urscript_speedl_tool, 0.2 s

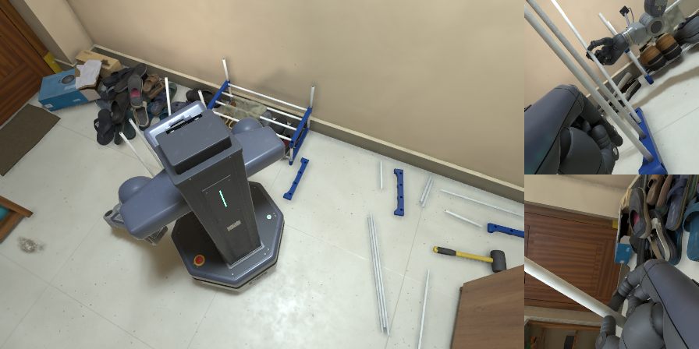R -576 1308 1024, -88 -38 -28, -40 28 87, 1, tips 19 34 106, 19 54 108, 7 45 63, -10 42 56, -22 41 51. L -686 1451 703, 25 80 54, -34 59 -73, 0, tips 21 -44 80, 17 -48 125, 6 -43 74, -10 -41 66, -22 -38 60. Base. Camera 1586, -5 88 48, 100 5 0

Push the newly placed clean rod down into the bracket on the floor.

speedl(in_tool([0.002, 0.009, -0.006, 0.00, -0.03, -0.01]), a=5) # right
rq_move(255) # right
set_thumb([0.000, 0.000, 0.000]) # right
set_index([0.000, 0.000, 0.000]) # right
set_middle([0.000, 0.000, 0.000]) # right
set_ring([0.000, 0.000, 0.000]) # right
set_little([0.000, 0.000, 0.000]) # right
speedl(in_tool([0.000, 0.000, 0.000, 0.00, 0.00, 0.00]), a=5) # left
rq_move(255) # left
set_thumb([0.000, 0.000, 0.000]) # left
set_index([0.000, 0.000, 0.000]) # left
set_middle([0.000, 0.000, 0.000]) # left
set_ring([0.000, 0.000, 0.000]) # left
set_little([0.000, 0.000, 0.000]) # left
set_base([0.000, 0.000, 0.00])
